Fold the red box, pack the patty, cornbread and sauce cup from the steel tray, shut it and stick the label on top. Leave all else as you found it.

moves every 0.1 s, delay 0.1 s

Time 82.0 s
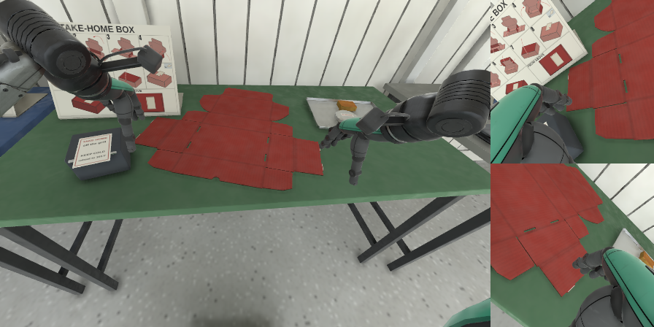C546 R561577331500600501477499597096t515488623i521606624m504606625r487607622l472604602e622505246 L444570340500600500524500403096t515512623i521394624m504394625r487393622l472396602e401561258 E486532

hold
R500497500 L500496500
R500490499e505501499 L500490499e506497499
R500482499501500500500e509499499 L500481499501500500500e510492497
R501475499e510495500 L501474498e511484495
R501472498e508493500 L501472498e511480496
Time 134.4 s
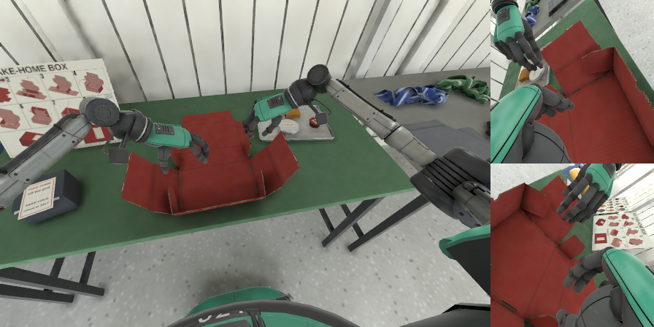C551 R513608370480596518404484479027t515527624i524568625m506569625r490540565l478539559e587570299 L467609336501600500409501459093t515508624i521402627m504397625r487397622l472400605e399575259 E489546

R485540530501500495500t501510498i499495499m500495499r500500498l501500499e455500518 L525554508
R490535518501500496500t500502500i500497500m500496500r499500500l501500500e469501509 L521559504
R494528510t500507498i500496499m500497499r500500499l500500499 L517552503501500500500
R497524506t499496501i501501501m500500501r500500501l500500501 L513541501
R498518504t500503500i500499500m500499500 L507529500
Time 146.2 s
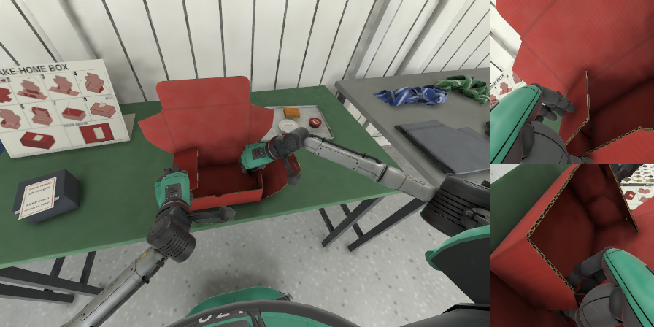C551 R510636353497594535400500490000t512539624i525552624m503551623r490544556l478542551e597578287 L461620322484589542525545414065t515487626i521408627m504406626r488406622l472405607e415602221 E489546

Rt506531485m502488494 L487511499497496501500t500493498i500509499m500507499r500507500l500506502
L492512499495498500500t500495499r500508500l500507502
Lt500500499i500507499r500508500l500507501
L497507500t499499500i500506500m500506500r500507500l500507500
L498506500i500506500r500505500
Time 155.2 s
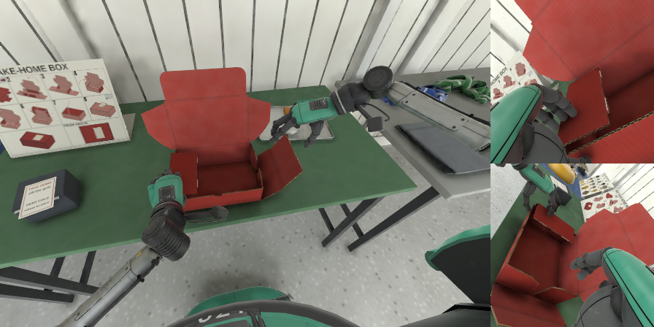C551 R536596348481598510402481505080t515503625i524603625m506593626r490540567l479539560e617558277 L456622321480590538527543414056t514486624i521417625m504414625r487422621l472420609e413602220 E489546

R485503502502499498500m500495500
R486504502502499498500t500503500m501495500
R486506502503497498500t500503500m501495500
R485507502505494498500t500503500m500495500
R486509502506493497500t500503500m500495500
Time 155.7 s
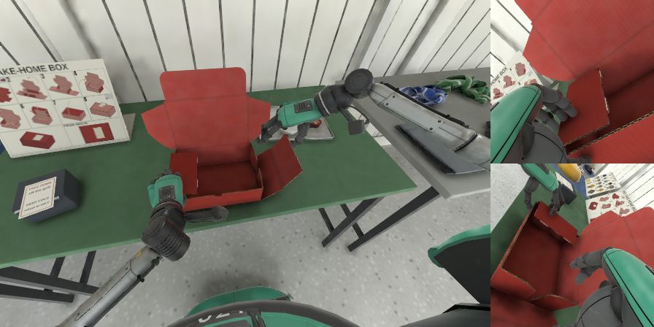C551 R528598349485598514401485499071t515508625i524604625m507584626r490540567l479539560e612562282 L456622321480590538527543414056t514486624i521417625m504414625r487422621l472420609e413602220 E489546

R487510502506494497500t500503500m500495500
R488511502505494497500t500503500m500495500
R488511502505494498500t500507500m500495500
R489512502506494497500t500503500i500497501m500498499r500500499
R490513502506494497500t500510499i500492502m500494498r500500497l500500498
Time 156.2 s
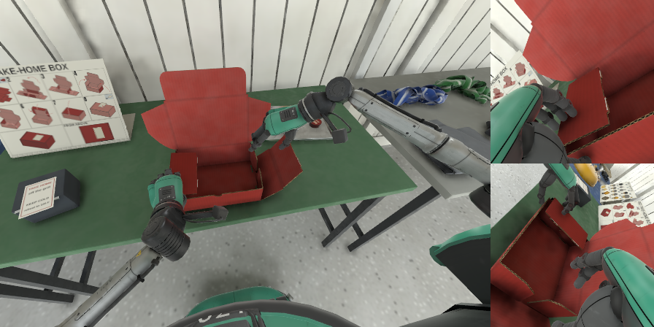C551 R522604350488597522401491487061t515514625i524603625m506577625r490540566l479539560e608566285 L456622321480590538527543414056t514486624i521417625m504414625r487422621l472420609e413602220 E489546

R490513502505493497500t499500500i500496500m500496500r500500499l501500500
R491512502505493498500t500505500i500493500m500496501r500500501
R492511503506494498500t500502500i500492499m500497501l500500501
R492516504505495498500t500507500i500490499m500495500e494503504
R491528508503496498500t500503500i500491500
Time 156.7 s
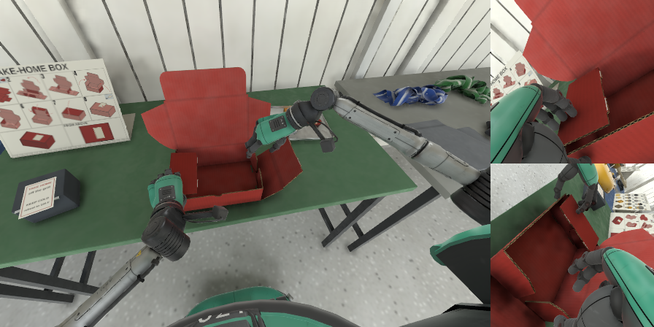C551 R518610351489595530403496476047t515519624i524591626m506572625r490540566l479539560e605568287 L456622321480590538527543414056t514486624i521417625m504414625r487422621l472420609e413602220 E489546

R491536511t500503500i500489500
R493535511t500503500i500488500
R496528510i500489500m500497500
R497523508t500503500i500488500
R497518506t500504500i500493500m500498500
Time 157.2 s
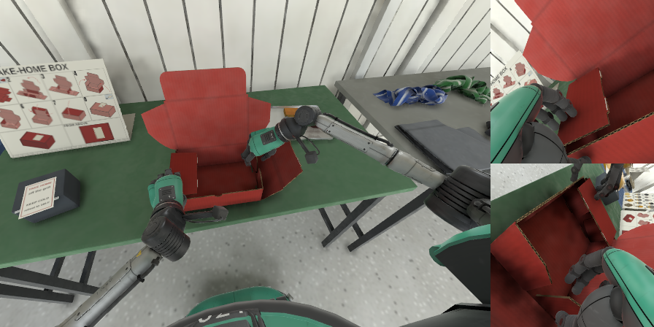C551 R515627356490595531404498473030t515524625i524573626m506566625r490540566l479539560e597575289 L456622321480590538527543414056t514487624i521417625m504414625r487422621l472420609e413602220 E489546

R498510504i500494500
Rt500504499i500498499m500498499r500500499
Rt500501500i500498500m500501500
Rt500504500i500495500m500496500
Ri500496500
R500501500t500504500i500494500m500496500
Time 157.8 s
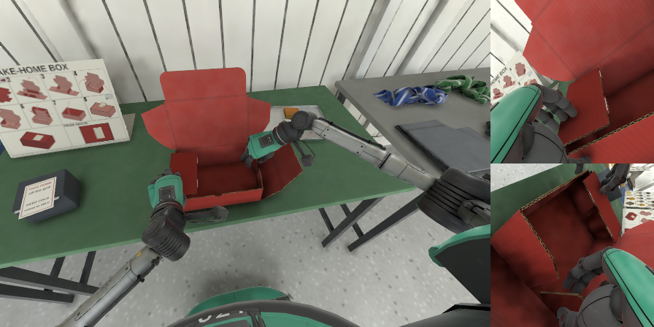C551 R514629357490594531404498473020t515530624i524565626m506564625r490540566l479539559e596576290 L456622321480590539527543414056t514487624i521417625m504414625r487422621l472420609e413602220 E489546

Rt500504500i500495500m500495500r500500501
Rt500504500i500495500
R500500501t500504500i500494500m500495500
Rt500504500i500495500m500495500
Rt499504500i500494500m500495500
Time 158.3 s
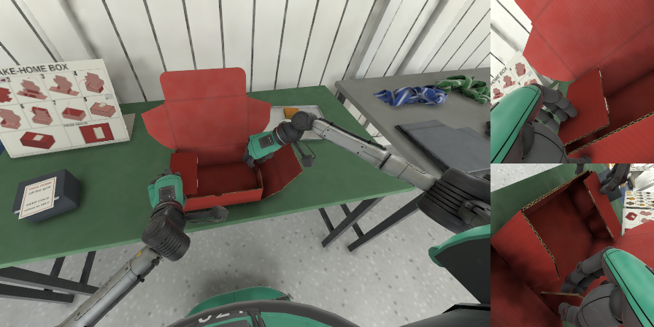C551 R514629357490594531404498473006t516535624i524557626m506557625r490540566l479539560e596576290 L456622321480590539527543414056t514487624i521417625m504414625r487422621l472420609e413602220 E489546

Rt499505500i500494500m500495500
Rt500505500m500496500
Rt501509497i499495498m500496498r500500499
Rt503521491i497490495m499491495r500500497l501500498
Rt504532483i496485492m498487491
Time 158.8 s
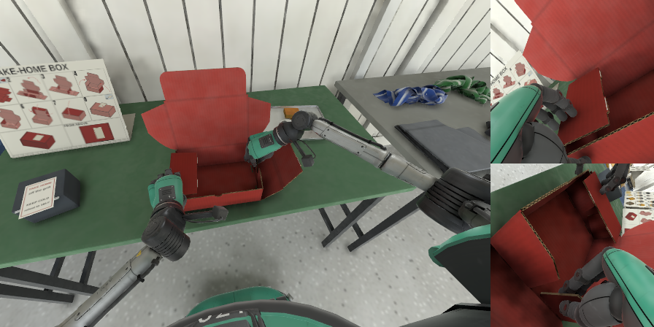C551 R514629357490594531404498473000t515538625i524552626m507552625r490540566l479539559e596576290 L456622321480590539527543414056t514487624i521417625m504414625r487422621l472420609e413602220 E489546

Rr500500497l501500497
Rt504531484i494484492m497485491r500500497
Ri492485493m496487493l501500497 Lt501499500
Rr500500497
hold
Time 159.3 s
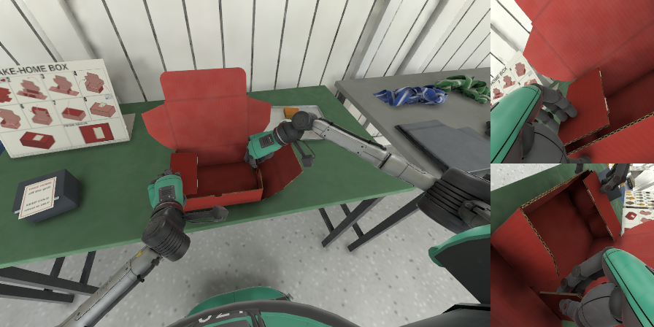C551 R514629357490594531404498474000t516540624i522552625m508552625r491540561l479539555e596576290 L456622321480590539527543414056t514487624i521417625m504414625r487422621l472420609e413602220 E489546

Rr500500497l500500498
hold
hold
R500499502i501484493m497486492r499501498l500501499
hold
R500500502
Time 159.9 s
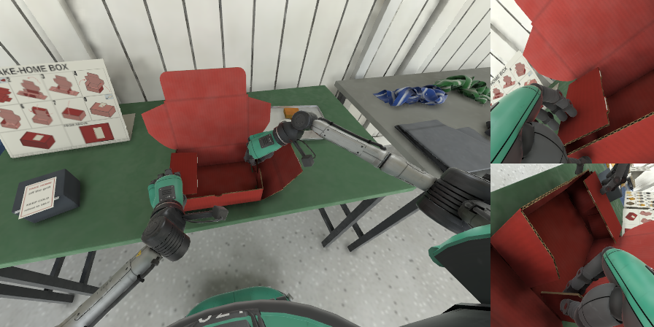C551 R514629357490594531404498473000t516540624i522551625m507551625r490540558l479540553e596576290 L456622321480590539527543414056t515487624i521417625m504414625r487422621l472420609e413602220 E489546

Rt502532484i495486494r500501499l500501499
hold
hold
Ri498484492r500502499l500501499
hold
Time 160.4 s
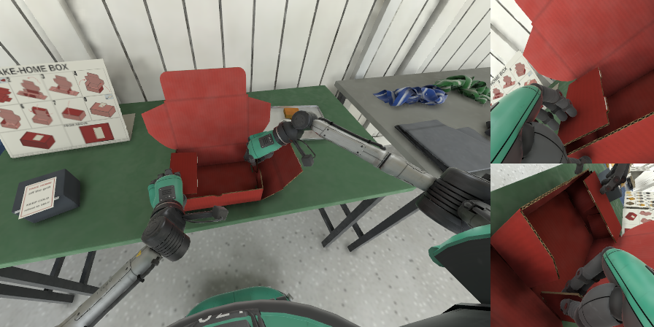C551 R514629357490595531404498473000t515540624i519552626m506551625r490542556l478541551e596576290 L456622321480590539527543414056t515487624i521417625m504414625r487422622l472420609e413602220 E489546

R499501500501502500500
R497503499501506500500i502482492
R496505497500509499500 L500505500498501499500
R496507496500510499500 L502501501499503499500t500498500
R495508495501510499500t501531485i497486494 L504497502499505498500
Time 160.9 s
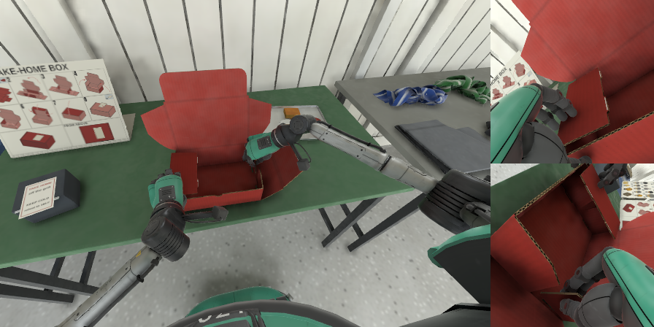C551 R513630356494594533401499483000t516539624i524551625m506551625r490543556l478542551e597576288 L457622321481590539526543413056t515487625i521417625m504414625r487422622l472420609e413601220 E489546

R495508495501510499500i496488494 L507495502500506498500t500499500
R496507496500508499500 L509496502501507498500
Rt502532484i497486493 L510497503501508499500
R500504500 L508498502501506499500
Lt501500500
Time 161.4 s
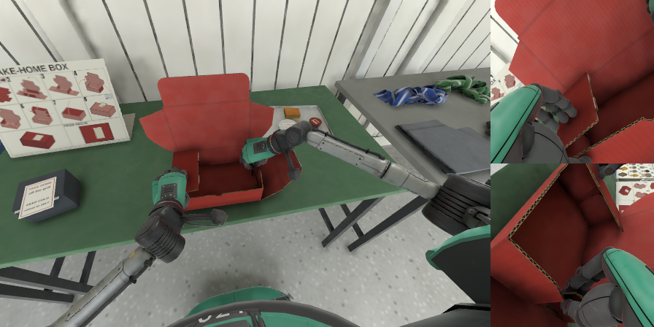C551 R511632355498594535400500494000t515540624i520552625m506551624r490543556l478542551e598577287 L461620322488590542517544412054t515487625i521417625m504417625r487422622l472420609e411600220 E489546

Ri499484493 L501500501500501500500
Lt500499500r500501500
Lt500499500
Rt501531485i498485494m499487493 L498501501500498500500
L493503501499494501500
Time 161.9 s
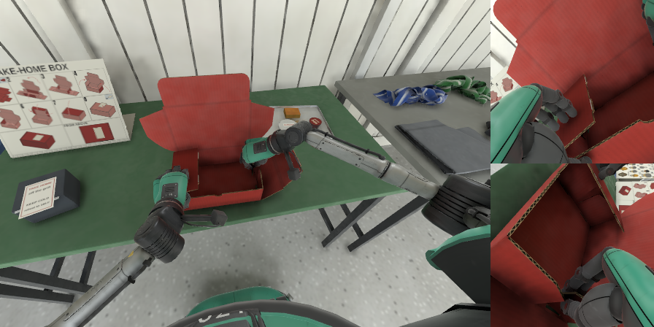C551 R511632355498594535400500494000t515540624i523552626m506551624r490543556l478542551e598577287 L461620322488590543516544412055t515487625i521417625m504417625r487423622l472420609e410600220 E489546

Ri497487494 L490504501499491502500
Rt501532484i495489495 L488506501499491502500
L490507501499493502500t500495500i500502500m500501500
L494507502498496501500t501490499i500505500m500503500
L497507502497499500500t501482497i499509499m500505499
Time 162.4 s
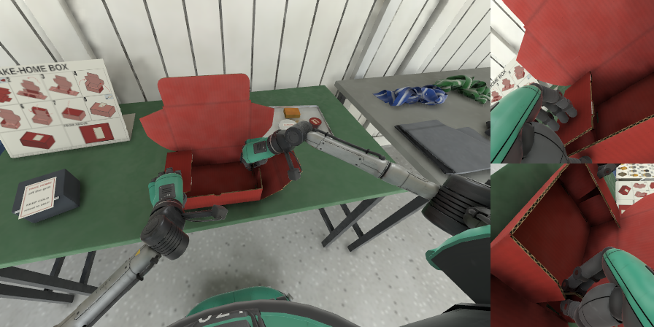C551 R512632355498594535400500494000t515539624i526551626m506551624r490543556l478542551e598577287 L456622322481590539527543414051t515484625i521418625m504418625r487423622l472420609e414602220 E489546

L499508503t502475495i499513499m500507499
L499506503498500499500t500485497i500507499m500505499
Rt502532484i494488495 Lt500492499i500506500m500507500r500503500l500503500
Lt500499500i500503500m500506500r500505500l500505500
Ri495487494 Lt501500500
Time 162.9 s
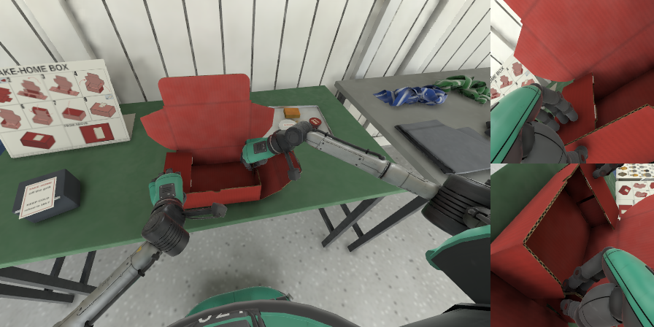C551 R511632355498594535400500494000t515540624i524552626m506551624r490543556l478542551e597577287 L456623323481591538527542413038t515475623i521424625m504419625r487424622l472422609e414602221 E489546

R500503500i496485492 Li500501500m500505500
Lt500501500m500504500l500501500
R500502501t501517494i500492497m500493497 Lt500502500i500499500
R500500501t501500500i505499501m500499500 Lt500503500
R500499501t501498500i505502501m500502500 Lr500503500l500501500
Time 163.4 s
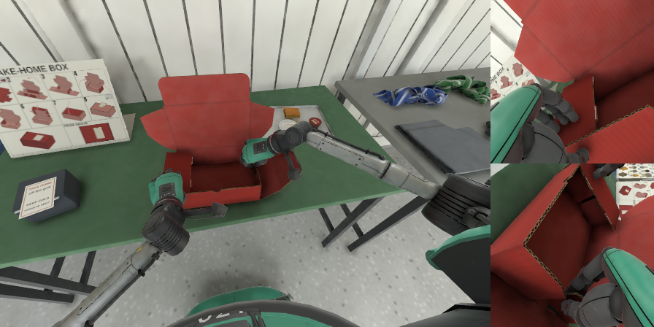C551 R511632355498594535400500494000t515539624i522552626m507552625r490543556l478542551e598577287 L456623323481591538527542413041t515478624i521424625m504420625r487426622l472425609e414602221 E489546

R500499500t500498500i501503500m500502500 Lt500505500i500498500m500502500r500496500l500494500
R500498500t500502499i501500499m500500499 Lt500506501i500498500r500495500
R501496501t500501500i500501500m500500499 Lm500502501r500494500
R501495501t500496500i500506500m500505500r500499501l500499501 Lm500503501r500497500
Rt501488500i500512500m500513501r500497503 L500505500m500504501r500499500
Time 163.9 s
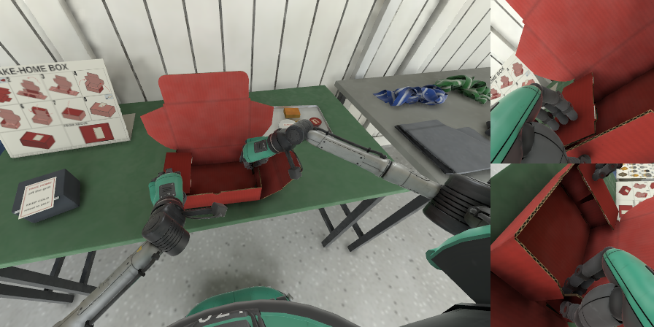C551 R512630355498594534400500494002t514537624i523554626m506554624r490543556l478542551e598577287 L456623323481591538527542413049t515485624i521422625m504419624r487421622l472420609e414602221 E489546

Ri501512500m500512501r500498506l501498505 Lm500504501r500501500
Rt501494500i501507500m500507500r500499504l501499504
Rr500500503l501498504 L500500501500500500500m500505501
Rt500501500r500500502l500499504 Lt500499500
Rl500500504 Lm500505501
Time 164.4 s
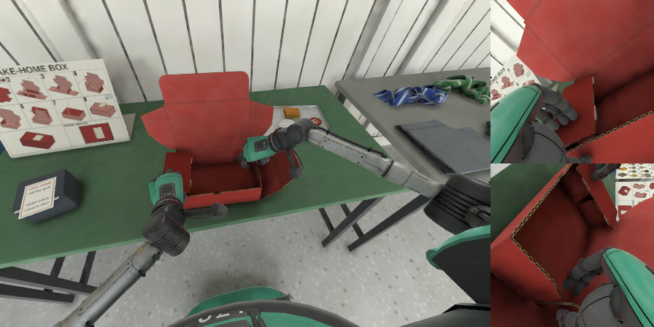C551 R512630355498594534400500494024t515527624i524566626m506566625r490540562l479539557e598576287 L456623323480590539527543414049t515486625i521422625m504421626r487421622l472420609e414602220 E489546

Rr500500502 L500502500m501505500
Rr500500502
R500497499t500498500i500502500m500502501r500500502 L499503500t500498499
R500489495r500500502 L499507500498501498500t501497499
R502481492501500500500t500497500i500503500m500504500 L498509500497501498500
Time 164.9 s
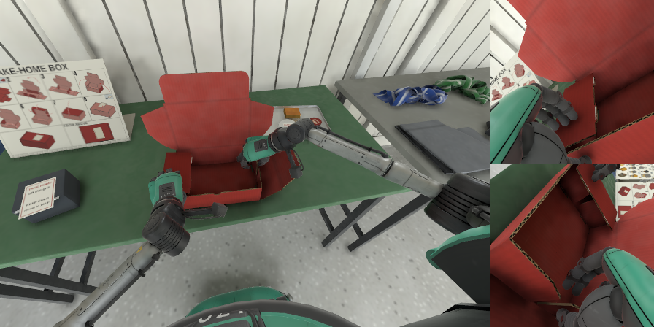C551 R512628354498594534400500494026t515526624i524567626m506567626r490540565l478539559e599576287 L456623323481590539527543414049t515486624i521422625m504422625r487421622l472420609e414602220 E489546

R502479491t500497500i500503500
R503481492501500500500i500503500m500503500 L499509500497500499500t500497500m500505500
R503481493501499500500t500496500i500504500m500504500
R506480494500500501500t500497500m500503500
R510476495496501503500t500495500i500504500m500505500
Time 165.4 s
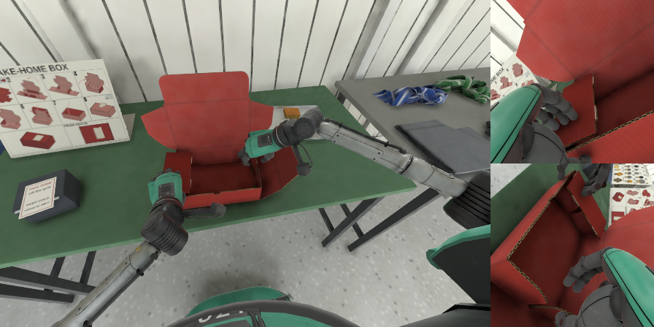C551 R514617350497593537400500494036t515521624i524572626m506572625r490540566l479540559e604571285 L456623323481591538526542413048t515485624i521422625m504420625r487421622l472420609e414602221 E489546

R516471497492503505500t500498500m500502500 Lm500506501
R524466501488505508500t500495500i500505500m500505500 Lm500507501
R531465503485506509500t500497500i500502500m500502500 Lt500498501
R537469503484506510500t500495500i500505500m500505500
R540476501485505509500t500498500i500502500m500502500
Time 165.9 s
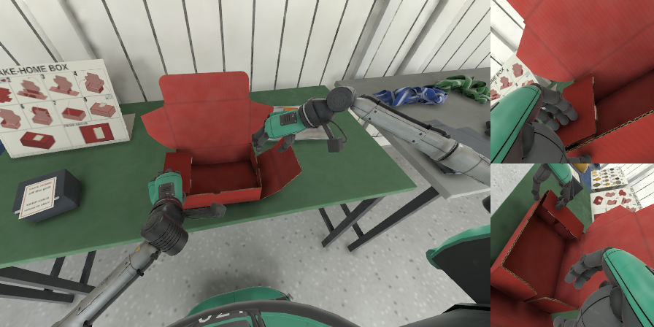C551 R527601348486597518401485504046t515516624i524577626m506578625r490540566l479540559e613563281 L456623323481590538526542413048t515485625i521422625m504421625r487421622l472420609e414602221 E489546

R543486500489504507500t500495500i500505500m500505500 Lm500507501
R545494499493503506500t500497500i500502500m500502500 Lm500508501
R548500498495503506500t500493500i500507500m500507500
R548502498495502505500 Lt500498499
R539502498496501504500
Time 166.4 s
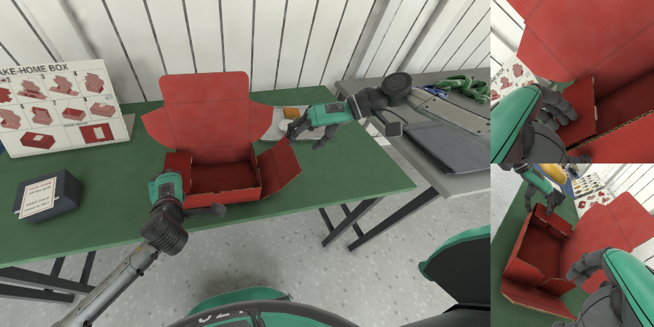C551 R551597346475597507404474512061t515509625i524585626m507585625r490540566l479540559e622552270 L456623323481590538526542413048t515484625i521422625m504421626r487421622l472420609e413602221 E489546

R527502499497501503500 Lm500508500
R513502500
R504501501
hold
hold
hold
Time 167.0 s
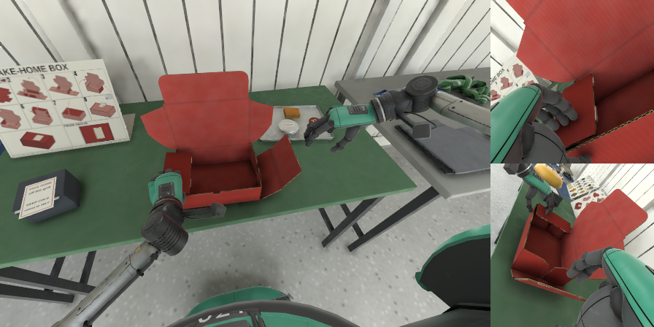C551 R558597346472596505405472513064t515508624i524586626m507587625r490540566l479540559e624549267 L456623323481590538526542413048t515484624i521422625m504421626r487421622l472420609e414602221 E489546

hold
R498501500 Lm500508499
R498502500
Lm500509499
Lt500499500
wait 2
Rt500498500i500502500
Rt500493500i499507500m499504500r500499508l501499503
Rt500487500i498512500m499511500r499502529l502496516 Lm501509500
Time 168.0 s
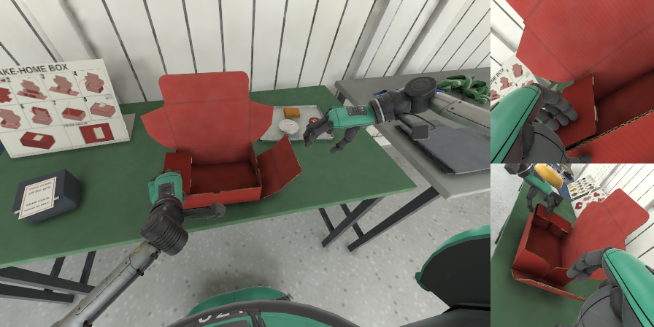C551 R558597345473596504405472513065t515507624i524588626m507587625r490540566l479539559e624549267 L456623323481590538526542413048t515485624i521422625m504421625r487421622l472420609e414602221 E489546

Rt500484499i498513500m498516500r496533552l498514542 Lt501499500
Rt501487499i498512499m498515500r495558547l493548545
Ri499507498r497558525l490564526
Rr501532505l495548503
Rt500499500r502515498l499523493
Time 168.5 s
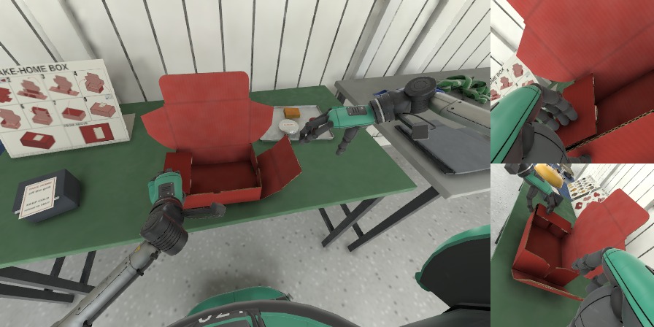C551 R558597345473596504405472513096t515489623i521603625m504605626r486595623l472590609e624549267 L456623323481590538526542413048t515485624i521422625m505421625r487421622l472420609e414602221 E489546

Rm500501500r501509499l501509495 Lm500510500
Rr500507499 Lt500498500
hold
R501503501t500504501i500501500m500497500r500498500l500501500 Lm499510500
R504508502500501501500t500502501i500502500m500498500
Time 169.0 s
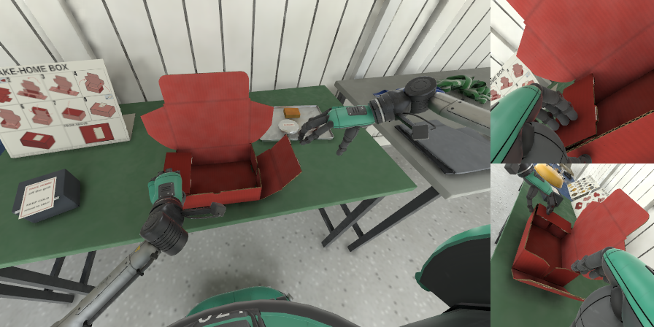C551 R558598345473596505405472513096t515488623i521602626m504606626r487607622l473602604e624549267 L456623323481590538526542413048t515485624i521422625m504421625r487421622l472420609e414602221 E489546

R506512502500502502500t500503501i500500499m500496500r500496500l499499500
R507513502500503502500t500506502m500501500 Lt500499500
R507513502t500502501m500499500r500499500l500501500
R507513503500502501500t500503500i500501499m500496500r500497500l500499501e501498498
R506514502500502502500t499502500i500502499m500496500r500496500l501495503 Lt500498500
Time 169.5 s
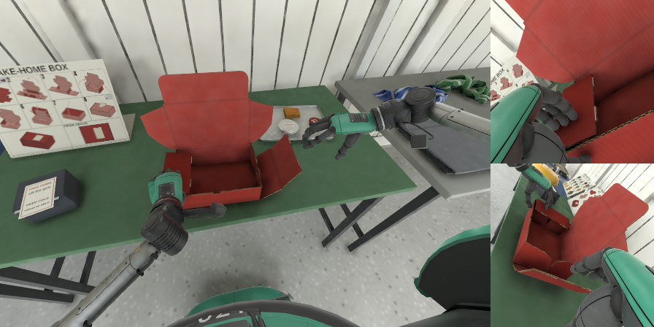C551 R561603346470595506406470516092t516494625i521598627m504604626r487602622l472601604e624549266 L456623323481590538526542413048t515485624i521422625m503421626r487421622l472420609e413602221 E489546

R505513502500502502500m500496500
R503519501500502501500m500496500r500496500l500498501 Lm501510499
R501528502500502501500t500501500m500496500l500499500
R496534501i500508498
R487532499t500501500i500505499m500499500
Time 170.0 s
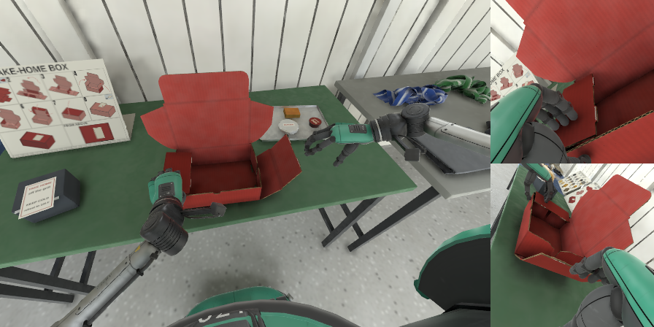C551 R563612346468594507408467519084t515497625i521595627m504597626r488597622l473596606e624551266 L456623323481590538526542413048t515485624i521422625m504422625r487421622l472420609e414602221 E489546

R479523499501500502500t500511502i500499500m500496500r500498500l499501500
R472512499501500505500t500503500i500499500m500497500
R469504500502500508500t500500499i500494499m500496500r500496500l499500500 Lt501498500
R468501500502500509500i500494499
R470501500502500511500t500500499i500499499e493515501
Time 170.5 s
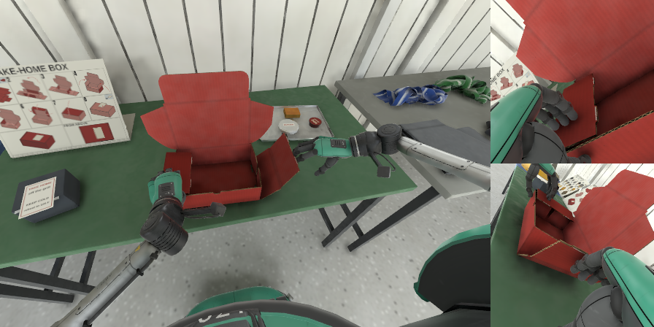C551 R551622346460591509411459519078t515500625i521595626m504592626r488593622l472594607e620563267 L456623323481590538526542413048t515485624i521422625m504422625r487421622l472420609e414602221 E489546

R472501501503500514500t500501500i500501500 Lm500509499
R474500503504501516500t501509501i500497501m500497500r500498500l500498501
R476500503504501518500t501520500i500489500m500493499e483535494 Lt500498500
R476499503504500518500t502532498i500483500m500490499e478539492
R474500502503500516500t501529496i500484499m500491499r500499500e473540492
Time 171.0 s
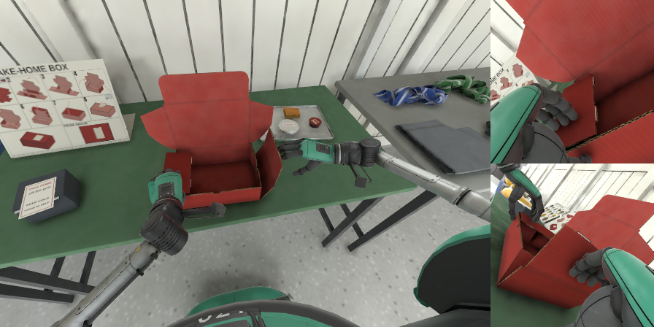C551 R536622347437576514425435516058t516513625i520586626m504587625r488591622l472592608e612578266 L456623323481590538526542413048t515485624i521422625m504421625r487421622l472420609e414602221 E489546

R471499503502500512500t499488499i501505499m500502500r500497500l500498501e473533496
R470500503501499508500i501512500m500505501
R471499503501498503500t499483501i501507500m500499501r500491500l501492501 Lm500509500
R474500503500497499500t500493500i500504499m500499500r500497500l501497500
R479501501499496495500t500501500i500502500m500500499r500497500l500497500
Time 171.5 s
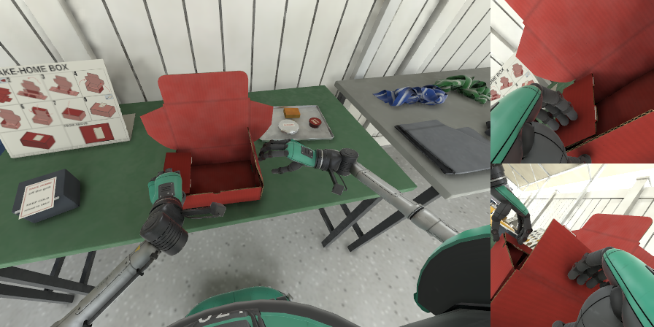C551 R523621348425565515436424512060t515511624i521585626m504585625r488586622l472588610e603588266 L455623324481590538526542413047t515485624i521422625m504421625r487421622l472420609e414602221 E489546

R484501500499495493500t500506500i500499500m500499500r500499500
R487502499499494492500t501516499i500494500m500497500r500496500l500496500 Lm501510500
R489503499499494491500t502526495i500487499m500493499
R490504499499493489500t501523495i500487499m500493499r500495500l500495500
R491504499499493486500t501521494i500484498m500490499r500496500
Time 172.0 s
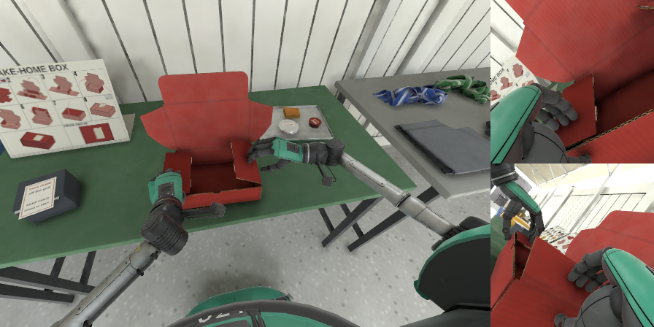C551 R515622347433574506426433507034t516530622i520579625m504579624r488580622l473582609e600586274 L455623324481590538526542413047t515484625i521422625m504422625r487421622l472420609e414602221 E489546

R491505499499493484500t500509498i500489499m500494500r500493500l500494500 Lt500499500
R489506498500492482500t500503500i500493499r500493500l500493500
R488507498500493481500t501497502i501500501m500499501e496485521
R490508499501494481500t500493503i501503501m500500501e496485520 Lm500509499
R491510500502495481500t500499500i500502500m500501500r500501500l500501500
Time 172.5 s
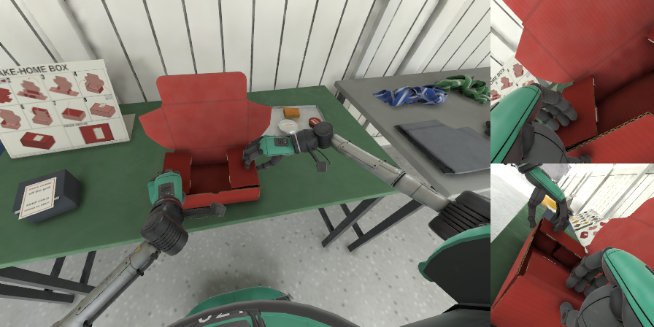C551 R512624346458591499410458497027t515531622i521571625m504574625r488572622l472573609e599578284 L455623324481590538526542413048t515485625i521422625m504422626r487421622l472420609e413602221 E489546

R492509501503496481500t500506498i499499499m500500499r500502500l500502500
R493512501504497480500l500501500 Lm500509499
R493517502505497480500t500498501i500501501m500502502r500499500l500499500
R493523502506497483500t500502501i501499501m500501502
R494525503508497488500t501505500i501497501m500500501
